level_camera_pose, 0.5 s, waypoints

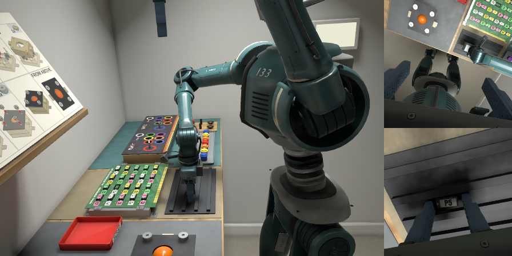R -41 598 987, 0 100 -1, 7 1 100, 43. L -74 44 827, 0 100 0, -7 0 100, 110. Base. Camera 1482, -2 34 94, 100 7 0
R490650497500600499507501600043 L481511457500600500493500600110 B500500500

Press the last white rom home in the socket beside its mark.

R490650497500600499507501600016 L482511457
